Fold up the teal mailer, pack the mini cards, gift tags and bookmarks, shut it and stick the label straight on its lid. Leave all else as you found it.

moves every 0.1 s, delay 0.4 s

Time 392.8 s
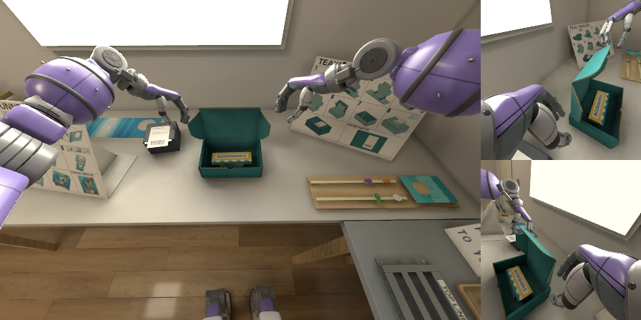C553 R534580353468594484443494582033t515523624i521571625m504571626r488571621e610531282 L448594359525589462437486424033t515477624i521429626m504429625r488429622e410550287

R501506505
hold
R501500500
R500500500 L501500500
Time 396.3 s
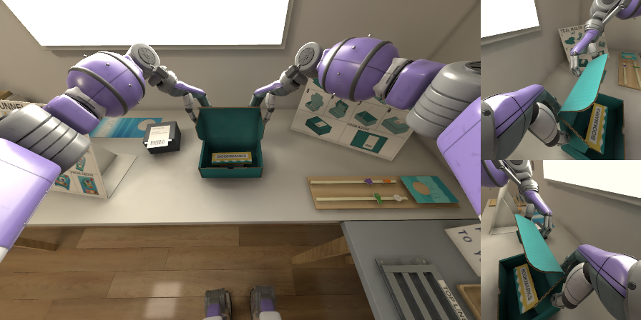C553 R516594363478589461430513570031t514521625i521570625m504566625r488566621e582537303 L468594362524589462432487428027t514475625i521432626m504434625r488435622e421550293

R502511474518500509500r500498500 L500511474517499491500
R501514476518500509500 L499513476517499491500
R501516477517501510500t500510498m500499500 L499516477518499491500i500505499m500501500r500501500
R501518479517501510500i501494499 L499518479518499491500
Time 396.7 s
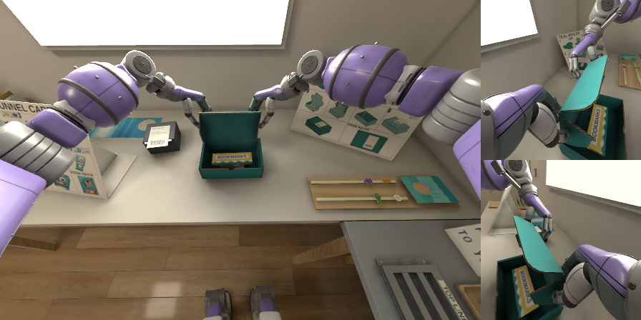C553 R515595359473592471429501571022t515528624i520565625m504565624r488563621e590538299 L469595358528592472432499427020t514471623i521435625m504435624r488438622e412555287

R501520481517501509500 L500520481517498491500
R500518484515501508500i500493498m500499500r500499500 L500519485515498492500i500506499e492517469
R500515488512502506500 L500515489512499494500t501495499i500503499
R500509494507501504500 L500509494506499496500t502497500m500499501
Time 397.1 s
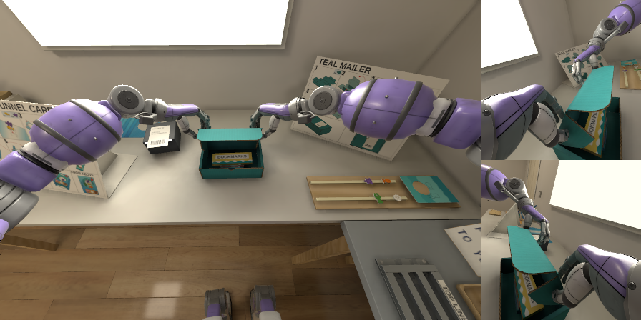C553 R515599351460592496432474568020t515528624i520564625m504563624r488561621e603543288 L469599350540592497434526429019t514470623i521436625m504436624r488438622e399564270

Lm500499500
Rt503509498m500499499r500499500 L501502500500500500500
R499502500 Li500502500
Rt502507499i500495499m500499500 Li500501500
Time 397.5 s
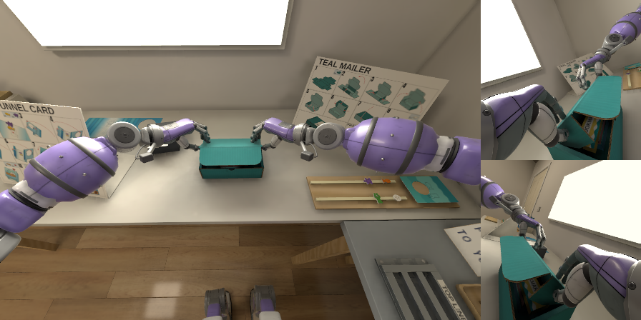C553 R516606345450585516438452562018t513530624i521564625m504562624r488560621e609552279 L469606344549585517440548436018t514469623i521437625m504436624r488439622e395571257

R500502499t500502500i500498500m500500501 L500502499t501499500
R501502499t500499500i500501500m500501501r500501500 L500502498t500501500i500499500r500499500
R503502498t500499500i500502500m500502500r500503500 L499502497i500498500m500498500r500498500
R504502497t501498500i500502500m500503500 L499501497500499500500t501501500m500499500
